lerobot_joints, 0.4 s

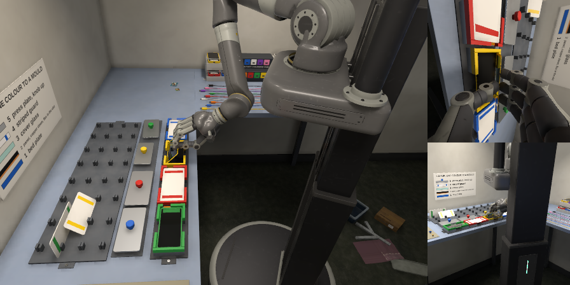R joints 35 78 7 134 -15 -81 -9, 460 1 71, 72 31 -62, 57 25 79, 0, tips 0 -11 175, 30 9 178, 0 9 177, -30 9 178. Torso joints 990. Base. Camera 82 784 712, 24 -77 -59, -95 -32 4
{"j1.pos": 35.1, "j2.pos": 77.8, "j3.pos": 7.5, "j4.pos": 134.1, "j5.pos": -14.9, "j6.pos": -81.3, "j7.pos": -9.3, "grip.pos": 0, "thumb_x.pos": 0.0, "thumb_y.pos": -10.5, "thumb_z.pos": 175.4, "index_x.pos": 30.3, "index_y.pos": 9.4, "index_z.pos": 177.7, "middle_x.pos": 0.0, "middle_y.pos": 9.2, "middle_z.pos": 177.5, "ring_x.pos": -30.3, "ring_y.pos": 8.9, "ring_z.pos": 177.5, "t1.pos": 990.1, "forward.pos": 0.0, "left.pos": 0.0, "turn_left.pos": 0.0}

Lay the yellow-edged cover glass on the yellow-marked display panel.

{"j1.pos": 34.8, "j2.pos": 78.0, "j3.pos": 7.7, "j4.pos": 133.5, "j5.pos": -14.7, "j6.pos": -81.0, "j7.pos": -9.3, "grip.pos": 0, "thumb_x.pos": 0.0, "thumb_y.pos": -2.2, "thumb_z.pos": 171.1, "index_x.pos": 30.3, "index_y.pos": 5.0, "index_z.pos": 176.2, "middle_x.pos": 0.0, "middle_y.pos": 4.6, "middle_z.pos": 175.8, "ring_x.pos": -30.3, "ring_y.pos": 4.4, "ring_z.pos": 175.9, "t1.pos": 990.1, "forward.pos": 0.1, "left.pos": 0.0, "turn_left.pos": 0.0}
